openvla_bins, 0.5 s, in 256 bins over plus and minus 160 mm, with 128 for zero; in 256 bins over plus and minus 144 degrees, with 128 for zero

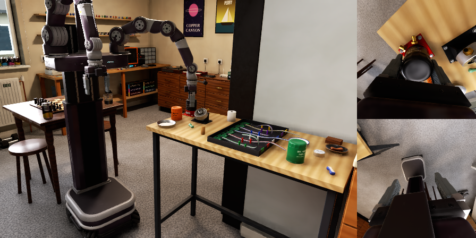R -407 -142 1313, -1 95 31, -76 19 -62, 94. L 83 -98 1667, -1 95 30, 7 30 -95, 71. Base. Camera 486, 1 -95 -31

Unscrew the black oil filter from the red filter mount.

128 128 128 128 128 128 255 128 128 128 128 113 123 159 128 128 128
